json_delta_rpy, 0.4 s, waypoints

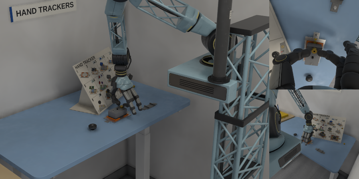R 551 117 907, 0 0 -100, -100 -8 0, 19, tips 0 -23 158, 30 102 173, 0 20 160, -30 105 172. Base. Camera -759 1564 1791, 60 -71 -38, -77 -64 0

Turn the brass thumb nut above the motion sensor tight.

{"arm": {"position": {"x": -0.6, "y": -1.7, "z": 0.5}, "rotation": {"roll": 0.2, "pitch": 0.3, "yaw": 39.1}, "grip": 0.14, "thumb": {"thumb_x": 0.0, "thumb_y": -1.0, "thumb_z": 0.0}, "index": {"index_x": 0.0, "index_y": 21.3, "index_z": -14.3}, "middle": {"middle_x": 0.0, "middle_y": 1.1, "middle_z": -0.7}, "ring": {"ring_x": 0.0, "ring_y": 19.3, "ring_z": -13.9}}, "base": {"forward": -0.1, "left": 0.0, "turn_left": 0.0}}
